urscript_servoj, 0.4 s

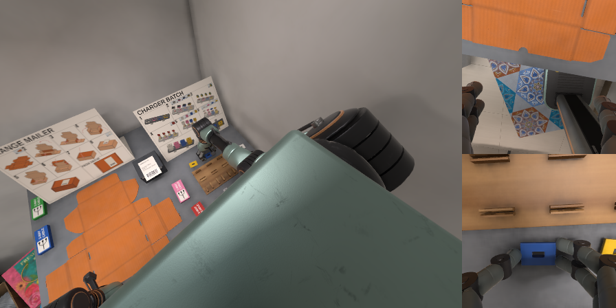R joints 20 4 62 4 -81 -85, 519 -277 16, 1 1 -100, 13 99 1, 40, tips 0 -29 145, 12 28 146, -12 27 146. L joints -31 15 134 14 -101 101, 251 268 141, 0 0 -100, 0 -100 0, 126, tips 0 75 145, 12 -74 147, -12 -74 147. Torso joints 870. Base. Camera 104 -51 816, 36 -35 -87, -69 -72 0
servoj([0.3449, 0.0762, 1.0740, 0.0756, -1.4102, -1.4767]) # right
rq_move(175) # right
set_thumb([0.000, -0.029, 0.145]) # right
set_index([0.012, 0.028, 0.146]) # right
set_middle([-0.012, 0.027, 0.146]) # right
servoj([-0.5407, 0.2704, 2.3361, 0.2372, -1.7714, 1.7608]) # left
rq_move(0) # left
set_thumb([0.000, 0.075, 0.145]) # left
set_index([0.012, -0.074, 0.147]) # left
set_middle([-0.012, -0.074, 0.147]) # left
set_torso([0.870])
set_base([0.000, 0.000, 0.0000])

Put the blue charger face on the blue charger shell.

servoj([0.3241, 0.0819, 1.1857, 0.0843, -1.5006, -1.4707]) # right
rq_move(205) # right
set_thumb([0.000, -0.026, 0.144]) # right
set_index([0.012, 0.026, 0.146]) # right
set_middle([-0.012, 0.025, 0.146]) # right
servoj([-0.5427, 0.2719, 2.3376, 0.2380, -1.7702, 1.7620]) # left
set_base([0.000, 0.000, 0.0001])
